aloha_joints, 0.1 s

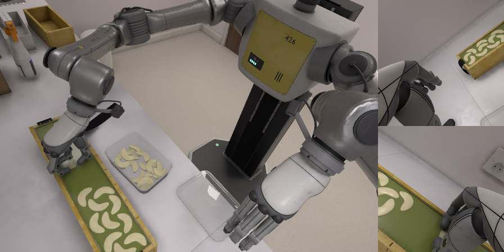R joints 73 33 -50 62 -123 63 -145, 807 -46 74, 2 13 -99, 99 14 4, 9, tips 17 33 123, 18 69 124, 7 48 75, -11 45 67. L joints 47 64 -17 128 62 -102 55, 595 319 208, 0 0 -100, -100 0 0, 104, tips 9 10 133, 25 -112 135, 7 -113 135, -11 -113 131. Torso joints 693. Camera 856 343 632, -51 -45 -74, -76 63 14
[0.816, 1.119, -0.305, 2.241, 1.085, -1.776, 0.955, 1.00, 0.009, 0.010, 0.133, 0.025, -0.112, 0.135, 0.007, -0.113, 0.135, -0.011, -0.113, 0.131, 1.282, 0.576, -0.879, 1.089, -2.150, 1.106, -2.533, 0.08, 0.017, 0.033, 0.123, 0.018, 0.069, 0.124, 0.007, 0.048, 0.075, -0.011, 0.045, 0.067, 0.693]

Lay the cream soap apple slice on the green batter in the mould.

[0.816, 1.119, -0.305, 2.241, 1.085, -1.776, 0.955, 1.00, 0.009, 0.010, 0.133, 0.025, -0.112, 0.135, 0.007, -0.113, 0.135, -0.011, -0.113, 0.131, 1.282, 0.576, -0.879, 1.089, -2.150, 1.106, -2.532, 0.15, 0.015, 0.028, 0.123, 0.017, 0.073, 0.123, 0.007, 0.048, 0.077, -0.011, 0.044, 0.070, 0.693]
